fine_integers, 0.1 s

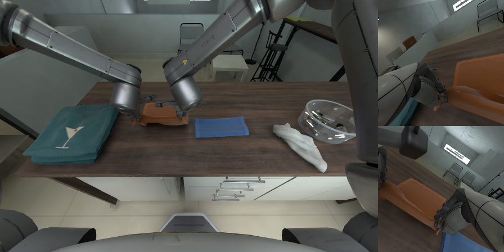R 560 43 972, 8 9 -99, 100 4 8, 0, tips 17 40 134, 25 55 136, 4 52 135, -11 51 131. L 569 251 947, 12 -1 -99, -77 -64 -8, 0, tips 16 -38 135, 25 -54 136, 8 -55 138, -11 -51 131. Base. Head 0 49. Camera 134 1 1379, 66 0 -75, 0 -100 0
55983,4349,97188,-21703,-22569,-1829,0,1679,3995,13425,2538,5464,13589,384,5219,13483,-1130,5121,13137,56917,25095,94722,-28030,13177,-1719,4,1643,-3830,13521,2530,-5413,13574,827,-5494,13756,-1125,-5141,13139,0,0,0,7,8493

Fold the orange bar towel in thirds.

53890,4420,95076,-21695,-22590,-1772,0,2275,8167,11220,1861,2959,12315,581,4050,12833,-1129,5145,13148,55236,25276,93015,-27923,13432,-1695,0,2236,-8383,11109,1832,-2897,12269,502,-3895,12830,-1126,-5135,13139,-2,3,-2,18,8486
